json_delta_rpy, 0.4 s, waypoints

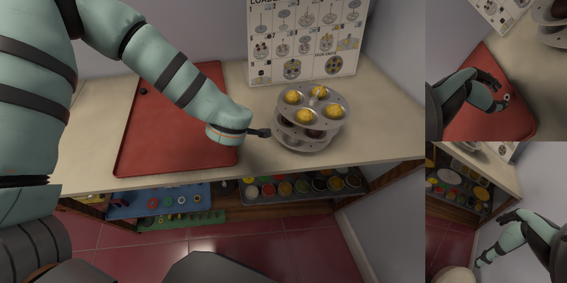R 304 -408 46, -8 7 -99, 100 -1 -8, 81, tips 13 -10 103, 18 89 104, 3 90 105. L 491 138 52, -1 0 -100, -88 -48 1, 28, tips 13 -19 104, 20 -59 105, 6 -60 105. Base. Head 22 41. Camera 196 30 475, 51 28 -81, 36 -93 -9

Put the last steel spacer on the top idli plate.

{"right": {"position": {"x": 0.3, "y": 0.2, "z": -0.2}, "rotation": {"roll": 0.0, "pitch": 0.1, "yaw": 0.0}}, "left": {"position": {"x": 1.7, "y": 1.3, "z": -32.2}, "rotation": {"roll": 0.3, "pitch": -0.3, "yaw": 0.0}, "grip": 0.22, "thumb": {"thumb_x": 0.0, "thumb_y": -4.0, "thumb_z": 0.0}, "index": {"index_x": 0.0, "index_y": 6.5, "index_z": 0.0}, "middle": {"middle_x": 0.0, "middle_y": 6.2, "middle_z": 0.0}}, "base": {"forward": 0.2, "left": 0.0, "turn_left": 0.0}}
